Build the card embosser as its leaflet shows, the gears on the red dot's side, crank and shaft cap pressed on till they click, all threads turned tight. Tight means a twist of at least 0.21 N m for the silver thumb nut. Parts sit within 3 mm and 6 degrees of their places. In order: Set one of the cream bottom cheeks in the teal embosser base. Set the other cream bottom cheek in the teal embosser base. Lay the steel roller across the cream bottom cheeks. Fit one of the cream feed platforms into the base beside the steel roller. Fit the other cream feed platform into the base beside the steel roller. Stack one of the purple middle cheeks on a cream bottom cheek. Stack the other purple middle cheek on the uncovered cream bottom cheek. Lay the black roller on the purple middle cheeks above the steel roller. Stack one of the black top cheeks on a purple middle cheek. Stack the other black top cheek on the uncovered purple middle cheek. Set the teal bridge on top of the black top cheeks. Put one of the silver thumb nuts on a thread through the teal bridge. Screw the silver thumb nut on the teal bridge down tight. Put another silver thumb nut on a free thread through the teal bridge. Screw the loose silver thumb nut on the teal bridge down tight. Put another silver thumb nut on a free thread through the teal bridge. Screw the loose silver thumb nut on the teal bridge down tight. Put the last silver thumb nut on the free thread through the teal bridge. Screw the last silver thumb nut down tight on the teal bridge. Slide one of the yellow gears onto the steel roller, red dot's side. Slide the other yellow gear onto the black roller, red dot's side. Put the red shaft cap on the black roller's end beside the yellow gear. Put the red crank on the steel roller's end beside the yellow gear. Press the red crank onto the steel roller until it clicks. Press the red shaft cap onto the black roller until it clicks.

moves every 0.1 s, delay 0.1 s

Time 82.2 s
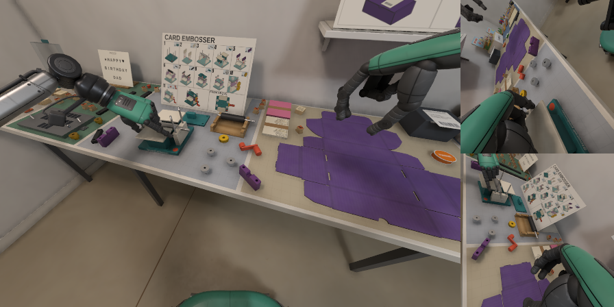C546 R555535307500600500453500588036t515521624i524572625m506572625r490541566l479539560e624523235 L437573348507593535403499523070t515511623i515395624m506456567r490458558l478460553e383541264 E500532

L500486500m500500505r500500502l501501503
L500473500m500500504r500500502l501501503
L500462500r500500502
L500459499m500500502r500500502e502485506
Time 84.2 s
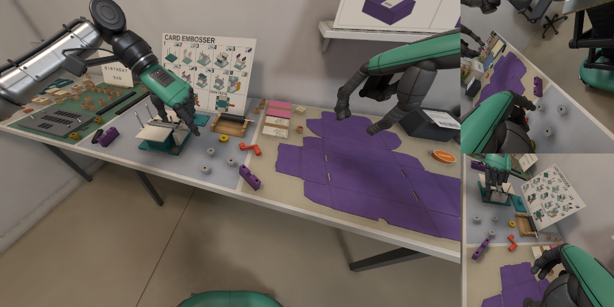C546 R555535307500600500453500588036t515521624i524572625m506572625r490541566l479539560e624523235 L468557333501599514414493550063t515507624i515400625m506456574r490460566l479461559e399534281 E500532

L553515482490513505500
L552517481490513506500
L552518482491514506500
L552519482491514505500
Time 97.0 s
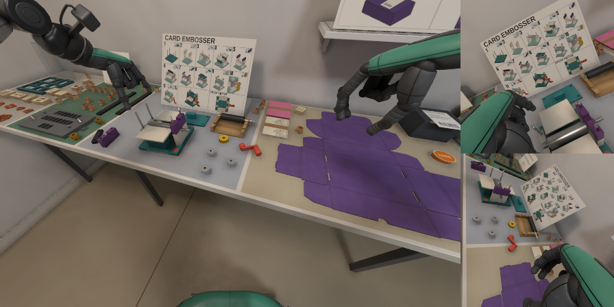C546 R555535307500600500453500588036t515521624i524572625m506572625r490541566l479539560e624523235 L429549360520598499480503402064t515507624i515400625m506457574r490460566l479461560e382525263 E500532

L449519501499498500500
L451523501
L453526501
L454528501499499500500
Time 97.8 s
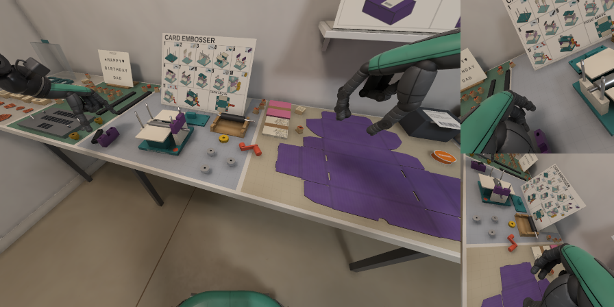C546 R555535307500600500453500588036t515521624i524572625m506572625r490541566l479539560e624524235 L390569361521598497482500402064t515507624i515400625m506457574r490460566l479461560e377531256 E500532

L487511500
hold
hold
hold
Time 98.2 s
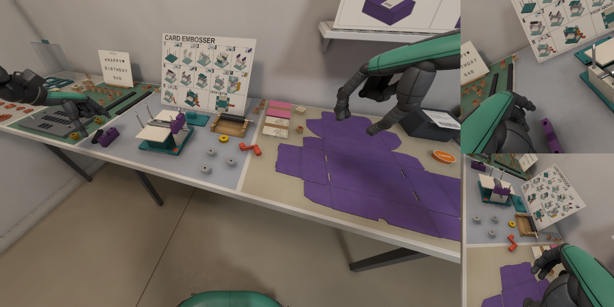C546 R555535307500600500453500588036t515521624i524572625m506572625r490541566l479539560e624524235 L385573361521598497483500402064t515507624i515400625m506457574r490460566l479461560e377532256 E500532

hold
L502509499
L505519499
L505524499499500500500
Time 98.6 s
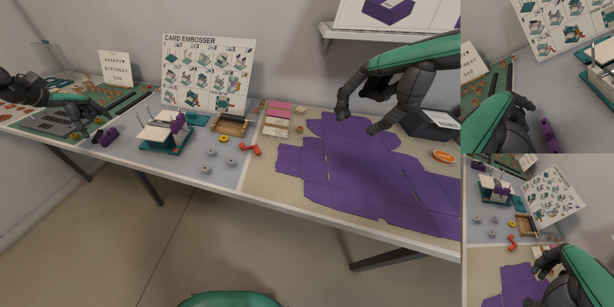C546 R555535307500600500453500588036t515521624i524572625m506572625r490541566l479539560e624524235 L385576361520598497483500401064t515507624i515400625m506457574r490460566l479461560e377533256 E500532

L503522499
L501514500
hold
hold
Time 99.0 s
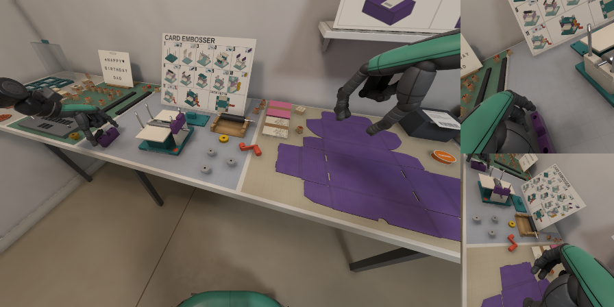C546 R555535307500600500453500588036t515521624i524572625m506572625r490541566l479539560e624524235 L387583361521598496483500402064t515507624i515400625m506457574r490460566l479461560e377535256 E500532

hold
Lt500495500i500505500
L500500499
Lt500496500i500504500
Lt500496500i500504500
Lt500496500i500504500
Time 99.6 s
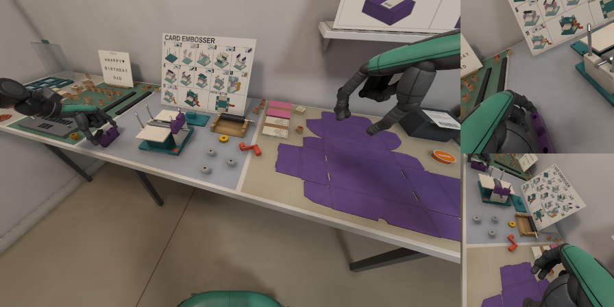C546 R555535307500600500453500588036t515521624i524572625m506572625r490541566l479539560e624524235 L387583361520598496483500401056t515502625i515405626m506457574r490460566l479461560e377535256 E500532

Lt500496500i500504500
Lt500496500i500504500
Lt500496500i500500499
Lt500495500i500504500
Lt501487501i501514501m500500497r500500497l500500498
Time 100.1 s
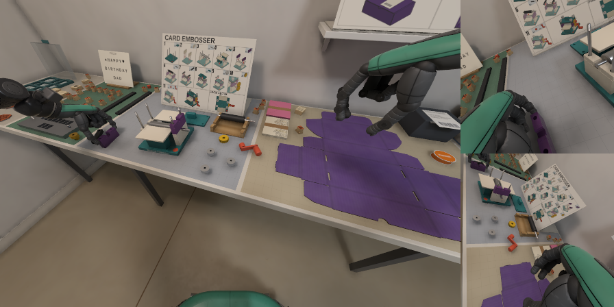C546 R555535307500600500453500588036t515521624i524572625m506572625r490541566l479539560e624524235 L387583361520598496483500401050t515498624i515409625m506457574r490460566l479461560e377535256 E500532

Lt501479500i501524500
L500499500t501477499i502524499m500500497r500500497l501500497
Lt501476498i502524498m500500497r500500497
Lm500500497r500500497l501499497
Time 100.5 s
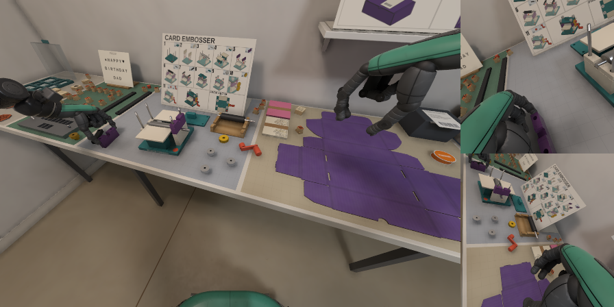C546 R555535307500600500453500588036t515521624i524572625m506572625r490541566l479539560e624524235 L387583361520598496483500401048t515496625i515411626m506457571r490460563l479461557e377535256 E500532

Lm500500497r500500497
Lm500500497r500500497l500500498
Lm500500497r500500497l500500498
L500492500
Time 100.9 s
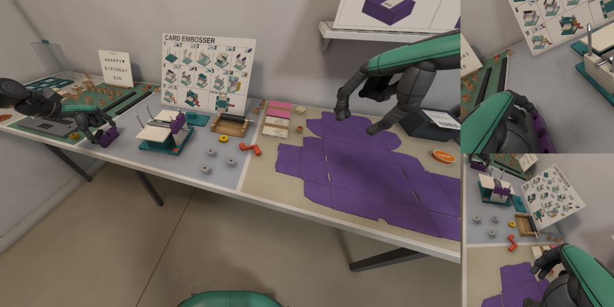C546 R555535307500600500453500588036t515521624i524572625m506572625r490541566l479539560e624524235 L387583361520598496483500401048t515497624i516412626m506457568r490460560l479460554e377535256 E500532

L501479500m500500497r500499498l500499498
L506466501
L516458502
L527457503500501501500m500499499r499499499l500499499
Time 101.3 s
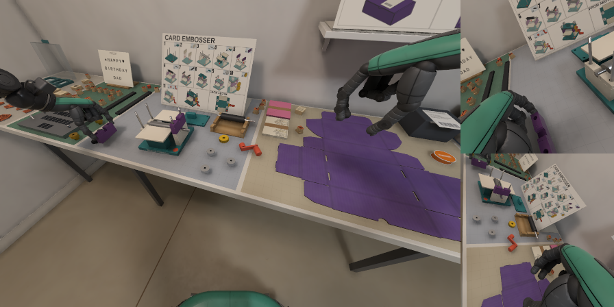C546 R555535307500600500453500588036t515521624i524572625m506572625r490541566l479539560e624524235 L387576361521598496483500401048t515497624i516412626m506456564r491459557l479460552e377533256 E500532

L536460505500502501500e504486508
L541464506
L545467506500502500500r500498499
L546470506
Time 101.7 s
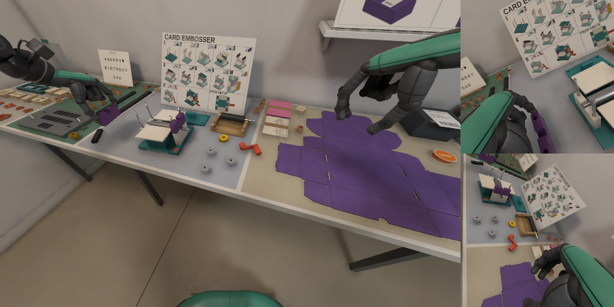C546 R555535307500600500453500588036t515521624i524572625m506572625r490541566l479539560e624523235 L401559362519598496481500402048t515497624i516412626m506456563r490459557l478459551e379528259 E500532

L547474505500502500500
L542482505
L536489504
L524495502500501500500
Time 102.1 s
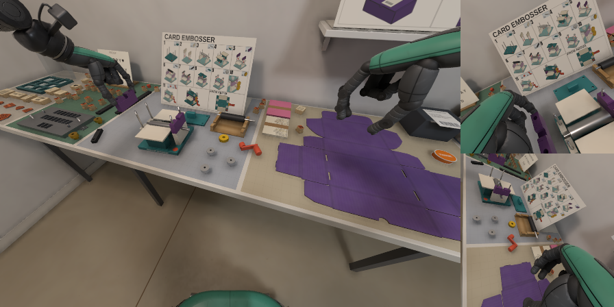C546 R555535307500600500453500588036t515521624i524572625m506572625r490541566l479539560e624523235 L419548364519598496479500402048t515497624i516412626m506456563r490457556l478459551e383525265 E500532

L511498501
hold
hold
hold
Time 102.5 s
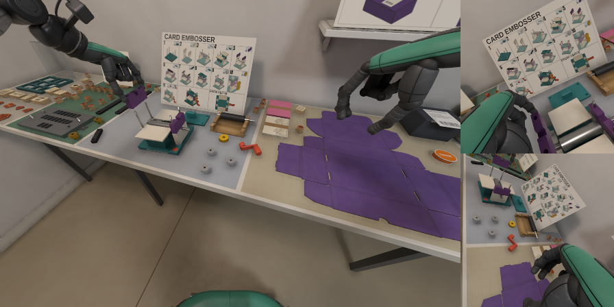C546 R555535307500600500453500588036t515521624i524572625m506572625r490541566l479539560e624523235 L426547365519598496478500402048t515497624i516412626m506456563r490457556l478459551e385524267 E500532

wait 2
L500502499
L500504500t503476499i501522499
L500505500
L500505501501500500500
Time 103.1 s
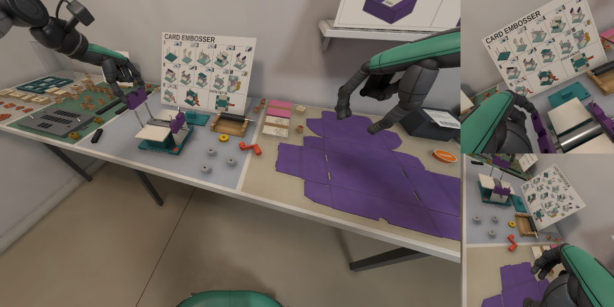C546 R555535307500600500453500588036t515521624i524572625m506572625r490541566l479539560e624523235 L426548365519598496478500402048t515497624i516412626m506456563r490457556l478459551e385525267 E500532

L500504500e498497497
L500503500e499497498
L500502500t500476499
L500505500
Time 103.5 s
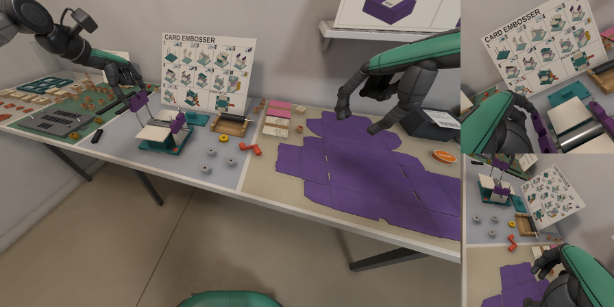C546 R555535307500600500453500588036t515521624i524572625m506572625r490541566l479539560e624523235 L426550365519598497478501402048t517496625i515411626m506456563r490457556l478459551e384525266 E500532

L500505500
L499505499
L499505499
L500505500
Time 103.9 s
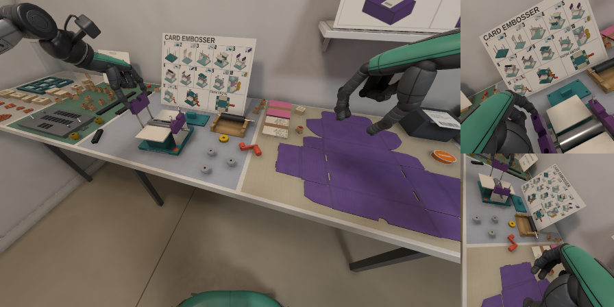C546 R555535307500600500453500588036t515521624i524572625m506572625r490541566l479539560e624523235 L426552365519598496478501402048t516496625i515411626m506456563r490457556l478459551e384526266 E500532

L500505500
L500504500
L500503500
hold
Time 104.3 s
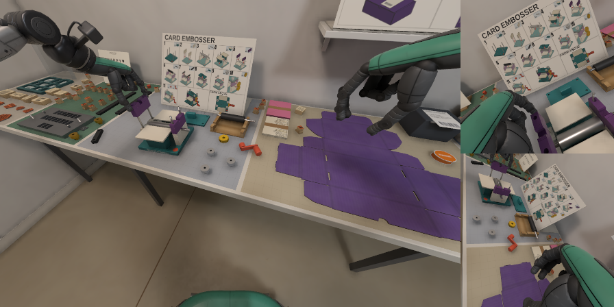C546 R555535307500600500453500588036t515521624i524572625m506572625r490541566l479539560e624523235 L426555365519598496478501402048t516496625i515411626m506456563r490457556l478459551e384526266 E500532

hold
hold
L500509500
L500519499
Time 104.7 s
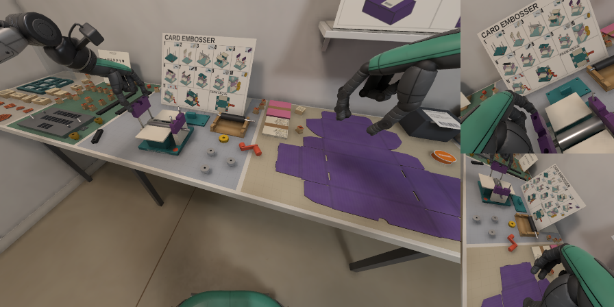C546 R555535307500600500453500588036t515521624i524572625m506572625r490541566l479539560e624523235 L426555365519598496478501402048t516496625i515411626m506456563r490457556l478459551e384527266 E500532

L500524499500501500500
L500522500
L500517500
L500511499
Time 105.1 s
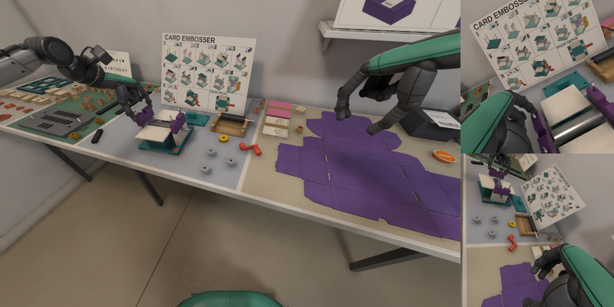C546 R555535307500600500453500588036t515521624i524572625m506572625r490541566l479539560e624523235 L426565365519598496477501403048t516496625i515411626m506456563r490457556l478459551e383529265 E500532

L500504500
L500501500
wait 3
Lt500482499i501518499
Lt500494500i500506500
Lt500501500i500499500
Lt500501500i500499500
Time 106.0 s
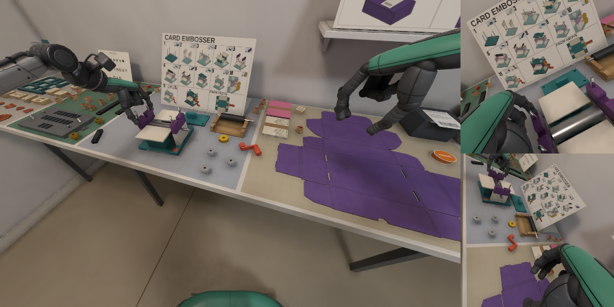C546 R555535307500600500453500588036t515521624i524572625m506572625r490541566l479539560e624523235 L426567365519598496477501403050t516497624i515410625m506456563r490457556l478459551e383530265 E500532

Lt500502500i500498500
Lt500502500i500498500
Lt500504500i500496500
Lt500503500m500500502r500501501l500501501
Lm500501506r500501502l501502503
Li500499500m500502507r500502506l500502505
L500497500t499501500i500499500m500501507r500501504l500501503
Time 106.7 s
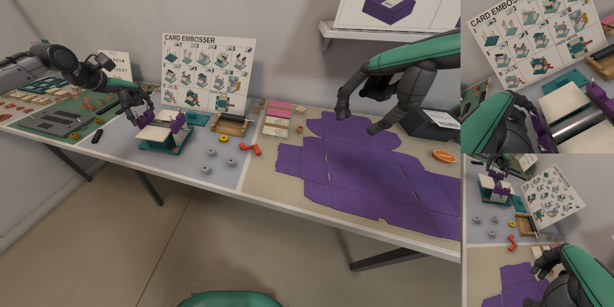C546 R555535307500600500453500588036t515521624i524572625m506572625r490541566l479539560e624523235 L426567365519598496477501403057t516502624i515405626m506456565r490458557l478460552e383531265 E500532

L500485500m500500505l500500502
L500471500m500499504r500502503l501500502
L501464499r500502503
L501467499r500501503
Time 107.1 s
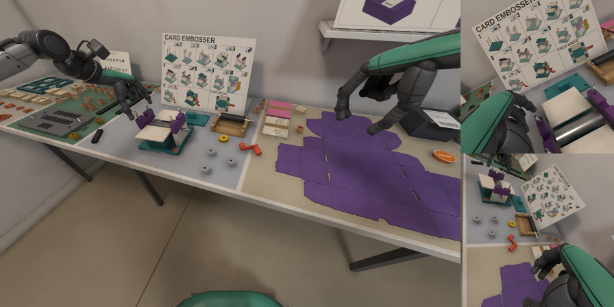C546 R555535307500600500453500588036t515521624i524572625m506572625r490541566l479539560e624523235 L426559365519598496477501403058t515503624i515404625m506457573r490460562l479461556e383529265 E500532

L500480500r500500502l500500502e502491502
L500492500
L500499500r500499501l500500502
Lr500499501
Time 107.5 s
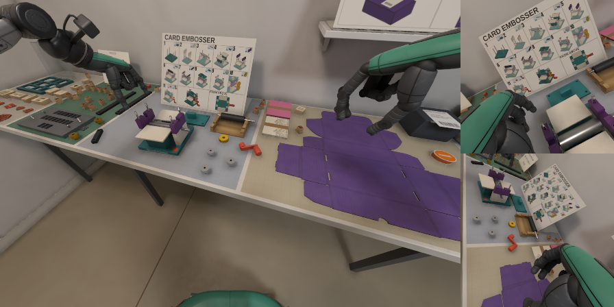C546 R555535307500600500453500588036t515521624i524572625m506572625r490541566l479539560e624523235 L426552365519598496477501403058t515503624i515404625m506456574r490460565l479461559e384526266 E500532

hold
Lt500501500i501498500m500500504
Lt500504500i504495500m499495523
Lt500507499i507492499m498476542
Lt500507499i507493499m497446544
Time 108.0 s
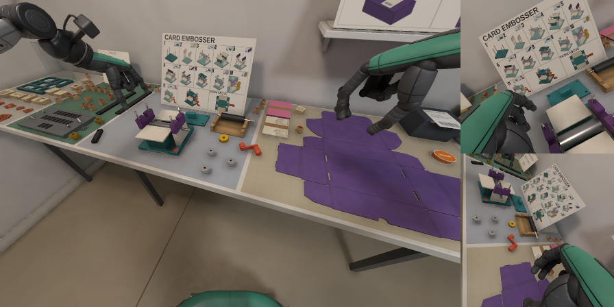C546 R555535307500600500453500588036t515521624i524572625m506572625r490541566l479539560e624523235 L426552365519598496477501403063t515506624i518400625m507455589r490460566l479461560e384526266 E500532

Lt500505499m498448528
Lm503464508
Lm503483500
hold
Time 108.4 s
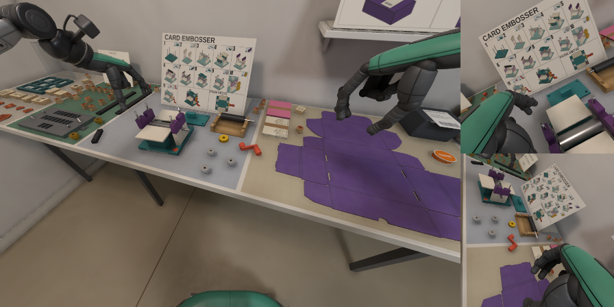C546 R555535307500600500453500588036t515521624i524572625m506572625r490541566l479539560e624523235 L426552365519598496477501403096t515512623i523394624m505400626r490460566l479461560e384526266 E500532

L502499500t500498501i500503501m501504500
L513495504501500500500t500492501i500508501m500512500
L527491509503501501500t500489501i500511501m500512500
L542490513504501502500t500487501i500512500m500512500
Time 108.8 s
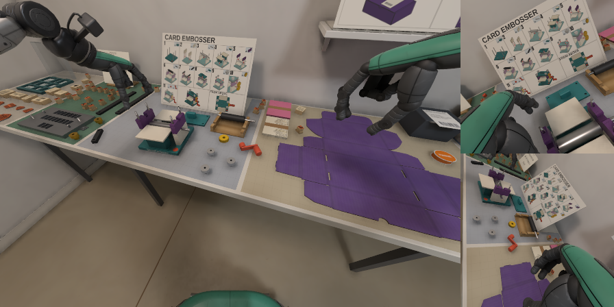C546 R555535307500600500453500588036t515521624i524572625m506572625r490541566l479539560e624523235 L429551366519598497477502403091t515508624i523401626m506404625r490460566l479461560e385525267 E500532

L551492515505501503500i501511500m500512500
L555497516505501503500i501511500m500512500e523493522
L555502516506501503500t500497498i500511500m500512500
L555508515506500502500t500492499i500511500m500505500
